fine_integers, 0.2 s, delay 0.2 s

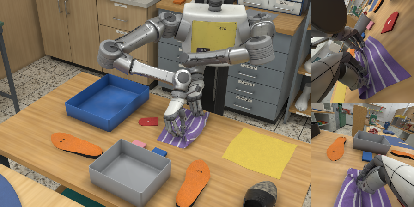R 611 -136 31, 20 31 -93, 78 -62 -4, 5, tips 17 41 133, 25 60 136, 7 64 136, -11 63 132. L 459 -62 29, 21 33 -92, -95 28 -11, 3, tips 17 -41 133, 26 -63 137, 6 -57 134, -11 -62 132. Base. Camera 1933 -123 1051, -83 -8 -55, -9 100 0
61064,-13643,3051,-26226,-12456,-4710,468,1709,4117,13318,2519,5995,13587,663,6415,13621,-1110,6306,13231,45861,-6171,2934,-16816,21907,1956,273,1705,-4109,13349,2593,-6271,13708,629,-5733,13404,-1117,-6216,13201,0,0,0

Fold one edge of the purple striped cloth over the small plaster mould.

61784,-14498,3919,-26297,-12808,-4433,4496,1268,1683,13366,2519,7795,13587,669,7834,13489,-1108,7757,13169,44792,-6252,4044,-16724,22443,1818,4204,1434,-2311,13436,2480,-7756,13575,576,-8575,13486,-1121,-8143,13044,0,0,-1
